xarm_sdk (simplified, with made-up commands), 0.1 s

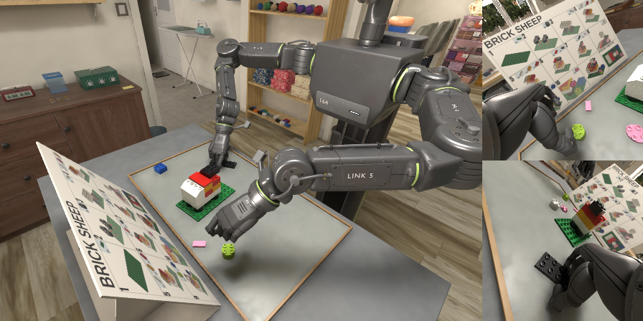R 466 -209 3, 0 0 -100, 83 57 0, 20, tips 14 16 91, 14 61 91, 5 37 62, -8 34 56, -18 33 50. L 668 98 108, -4 -29 -96, -99 14 0, 27, tips 13 -12 91, 13 -67 92, 6 -36 62, -9 -34 55, -18 -32 50. Base. Camera 864 376 535, -52 -62 -59, -77 63 1
right.set_servo_cartesian([465.7, -208.7, 3.5, -180.0, 0.3, 124.4])
right.set_gripper_position(212)
right.move_thumb(13.7, 16.1, 90.5)
right.move_index(14.1, 60.9, 91.0)
right.move_middle(4.8, 36.5, 62.5)
right.move_ring(-8.2, 34.1, 55.9)
right.move_little(-17.9, 33.1, 50.5)
left.set_servo_cartesian([668.1, 97.8, 107.7, -179.9, -17.0, -98.0])
left.set_gripper_position(288)
left.move_thumb(12.8, -11.6, 91.0)
left.move_index(13.0, -66.7, 91.6)
left.move_middle(5.6, -36.2, 62.0)
left.move_ring(-8.6, -34.0, 55.4)
left.move_little(-18.2, -32.4, 49.6)
base.move(0.0, 0.0, 0.0)

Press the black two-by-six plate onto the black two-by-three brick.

right.set_servo_cartesian([465.5, -209.0, 2.1, -179.9, 0.3, 124.4])
right.set_gripper_position(170)
right.move_thumb(13.5, 17.4, 90.5)
right.move_index(14.1, 57.1, 91.6)
right.move_middle(4.8, 36.6, 62.5)
right.move_ring(-9.0, 34.1, 55.4)
right.move_little(-17.9, 33.1, 49.5)
left.set_servo_cartesian([668.1, 97.8, 107.6, -179.9, -17.0, -98.0])
left.move_index(12.6, -66.7, 91.2)
left.move_middle(5.6, -36.3, 62.2)
left.move_ring(-8.7, -34.1, 55.0)
left.move_little(-17.6, -32.5, 49.1)
base.move(0.1, 0.0, 0.0)
